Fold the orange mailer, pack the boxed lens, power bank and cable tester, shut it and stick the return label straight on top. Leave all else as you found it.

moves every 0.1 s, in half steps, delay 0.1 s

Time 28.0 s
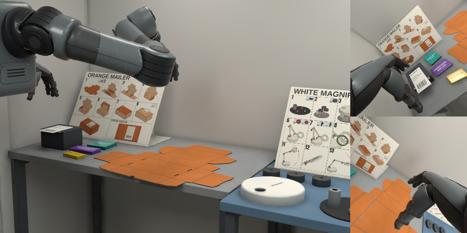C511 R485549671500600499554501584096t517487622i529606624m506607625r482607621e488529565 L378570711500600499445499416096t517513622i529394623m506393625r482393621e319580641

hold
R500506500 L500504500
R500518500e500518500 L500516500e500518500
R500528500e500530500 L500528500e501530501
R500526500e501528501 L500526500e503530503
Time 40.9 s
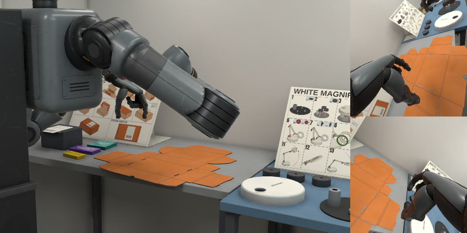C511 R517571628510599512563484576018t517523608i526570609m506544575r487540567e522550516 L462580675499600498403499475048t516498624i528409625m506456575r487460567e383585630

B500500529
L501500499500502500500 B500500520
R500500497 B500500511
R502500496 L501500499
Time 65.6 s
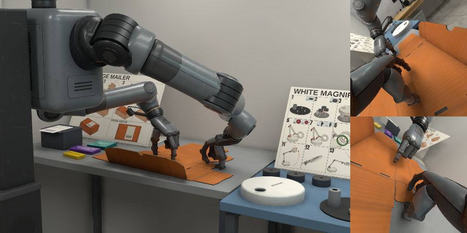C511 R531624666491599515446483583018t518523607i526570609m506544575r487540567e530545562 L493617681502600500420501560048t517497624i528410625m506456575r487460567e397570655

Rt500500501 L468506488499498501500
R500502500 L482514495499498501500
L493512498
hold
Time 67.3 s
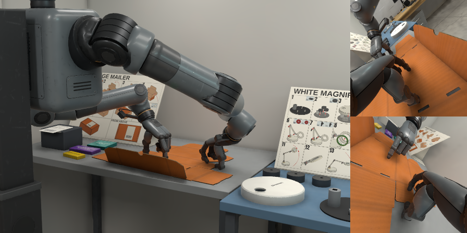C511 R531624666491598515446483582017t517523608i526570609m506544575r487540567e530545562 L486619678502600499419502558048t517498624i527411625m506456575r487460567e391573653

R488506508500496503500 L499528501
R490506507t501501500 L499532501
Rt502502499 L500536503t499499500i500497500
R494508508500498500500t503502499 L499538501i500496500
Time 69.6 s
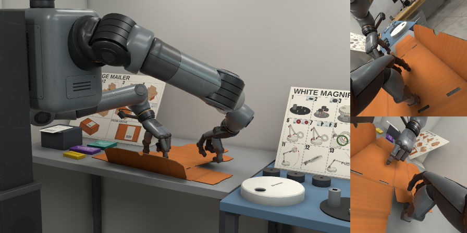C511 R529617666491599514444483581020t518521607i526570609m506544575r487540567e531543561 L486619678502600499419502559048t517498624i527411625m506456575r487460567e391573653

R488486516e504490499
R507488505t503508499 Li501489499
R524506494
R533534489t499500502
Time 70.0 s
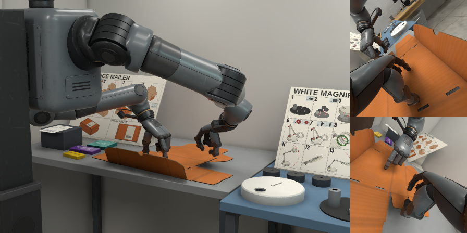C511 R528612667491599514443483581012t521528605i526570609m506544575r487540567e533540561 L486619679501600499419502558047t517496624i528409625m506456575r487460567e391573653

R529552487t497495502 L504540499i501492498
R520552495t497494502 Lt498499500
R504540504 Lt498499500i501492498
R492520515t499498500 Lt498497500i500498499
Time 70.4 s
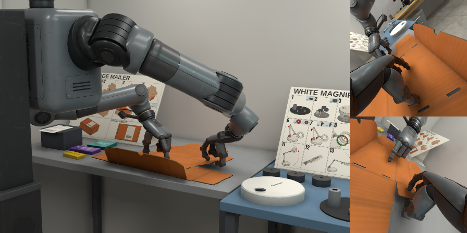C511 R532622664490598514444482581016t518524608i526570609m506544575r487540567e530544561 L486620678501600500419501558052t517499623i528404624m506456575r487460567e391573653

R483508520t499499500 Li500499500
R480504523 L497538503
R483498520 L497540503t498496501i500501501
R491486517e506486503 Lt498495501i500502501
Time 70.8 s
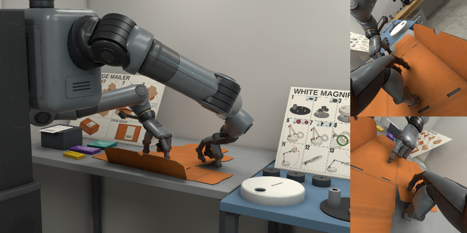C511 R527622667490598514444483581017t517523608i526570609m506544575r487540567e529546563 L486620678501600500419501558053t517499623i528404624m506456575r487460567e392573653

R489474518e510480499 Li500503501
R480468523e510480502 Li500503501
R473468527500500503500 Li500504501
R466474534504500504500 Lt498493500i500505501
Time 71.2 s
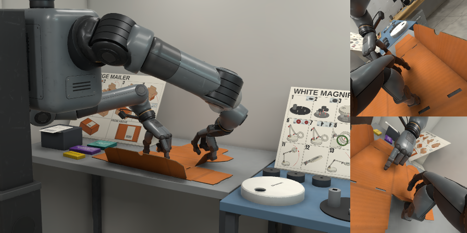C511 R523616670490598515444483581018t517523608i526570609m506544575r487540567e531542564 L487620678501600500419501558053t517500623i528405624m506456575r487460567e391573653

R463486536508500506500
R463498536511496509500t500500499 Li499506501
R464512532510490508500 Lt497492501i499507501
R467526527503484503500 Li499508501
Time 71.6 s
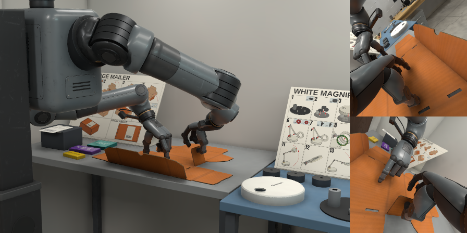C511 R514612677485597521443474578018t517522608i526570609m506544575r487540567e530543566 L487620678501600499419501558053t517500623i528405624m506456575r487460567e391573653

R473534521490482495500 Lt498491501i499509501
R482538519482484486500t501501500 Lt498490501i499509502
R488540516480488483500 Li499510502
R492538515480494483500e485484546 Lt498489501
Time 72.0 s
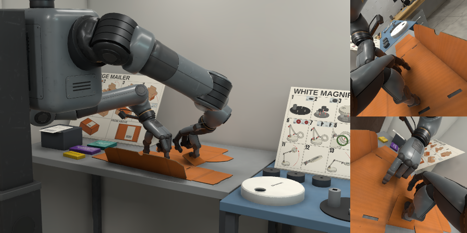C511 R508618680489599512432484572017t517523607i526570609m506544575r487540567e525545575 L487620678501600499419502558053t517500623i528406625m506456575r487460567e391573653

R495530512486496488500 Lt498489501i499512501
R502516509495498494500
Rt500500501 Lt498488501i499513501
Li499513500
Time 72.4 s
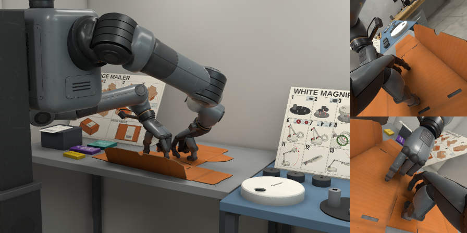C511 R507622680497600504430495571017t518524606i526570609m506544575r487540567e523543582 L487620678502600499419502558052t517500624i528406625m506456575r487460567e391573653

Rt499499502 Li499514500
R506498503503500506500t499492503i501506500 Lt498486500
R508478500511500512500t499485505i501511504 Li499515500
R519454494515500516500t499478511i501516511 Lt499485500
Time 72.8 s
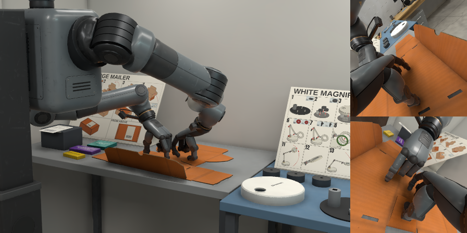C511 R507621680494600506430492571022t517520609i526573609m506544575r487540567e523543581 L487620678501600499419501558053t516501623i528406624m506456575r487460567e391573653

R535436485513500515500t500474513i501515515 Li499516501
R552434472511500512500t500485511 Lt499484501i499517501
R566444460508500509500t500499505e531478442 Lt499484501i498518501
R554460446508508509500t500507501e531480421
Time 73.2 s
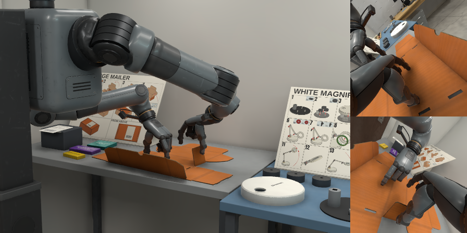C511 R515606675485598516431478569056t517494623i528591625m506544575r487540567e529542570 L487620678501600499419501558050t516498623i528407624m506456575r487460567e391573653

R519472434511520509500e528482391 Li498518501
R484480423512530508500e524474368
R462482419512536508500e515458371
R457486428512532508500 Lt500490500
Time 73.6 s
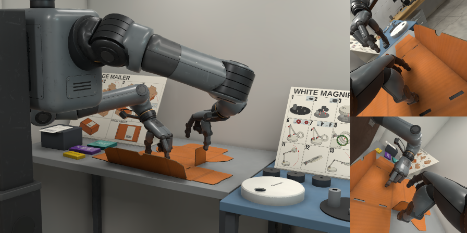C511 R517599658484595528446468578049t517502624i528590625m506544575r487540567e535536548 L487619677501600500419501558044t516494624i528410625m506456575r487460567e392573653

R467492452508524506500 Lt500493500
R479498468505518506500 Lt500495500
R479498473505514506500 L488544511t501498501
R475496472504512504500 Lt501499501i499516500
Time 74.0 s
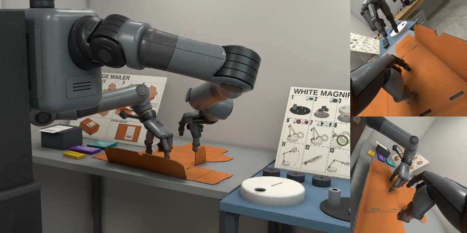C511 R510596647486592537462461584049t517502624i528590625m506544575r487540567e536527530 L487619677501600500419501558040t516490624i527410625m506456575r487460567e392573653

R472496466506514503500 Lt501501500
R471496462507518505500e443568416 Lt500503500i498514499
R471496456507522505500e431566414 Lt501504500
R471498459507522505500e422564419 Lt501505500i499513499
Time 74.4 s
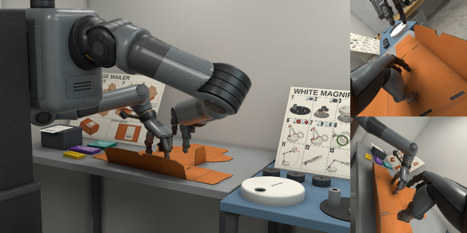C511 R504593637489589543474455586049t517502624i528590625m506544575r487540567e528536514 L488619677501600500419501559040t516491624i527413625m506456575r487460567e392572653

R474518462507522505500e409570429 Lt500506500i499511500
R478540469508520503500e401572444 L485544511t500507500i499510500
R486564488504512502500 Lt501508500i499509500
R498578507 Li499508501
